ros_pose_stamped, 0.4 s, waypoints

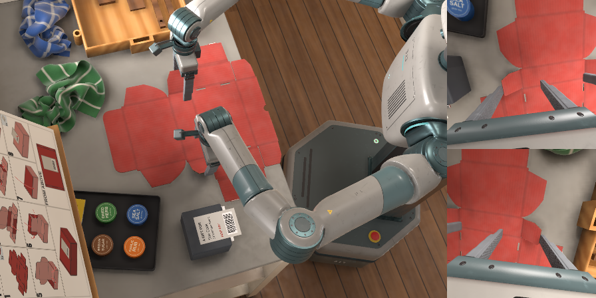R 720 -7 60, -3 9 -100, 38 -92 -10, 103. L 627 211 58, 4 -9 -100, 39 -91 10, 103. Base. Camera 673 848 1616, -6 -39 -92, -99 -11 11
right_pose: {position: {x: 0.7200, y: -0.0074, z: 0.0603}, orientation: {x: -0.979, y: -0.197, z: 0.007, w: 0.049}}
right_gripper: {position: 0.1025}
left_pose: {position: {x: 0.6275, y: 0.2108, z: 0.0578}, orientation: {x: 0.978, y: 0.201, z: 0.010, w: 0.047}}
left_gripper: {position: 0.1030}
base: {forward: 0.0000, left: 0.0000, turn_left: 0.000}

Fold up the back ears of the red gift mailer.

right_pose: {position: {x: 0.7066, y: 0.0212, z: 0.0703}, orientation: {x: -0.964, y: -0.196, z: 0.036, w: 0.178}}
right_gripper: {position: 0.0697}
left_pose: {position: {x: 0.6408, y: 0.1821, z: 0.0728}, orientation: {x: 0.963, y: 0.198, z: 0.035, w: 0.177}}
left_gripper: {position: 0.0701}
base: {forward: -0.0003, left: -0.0002, turn_left: -0.001}
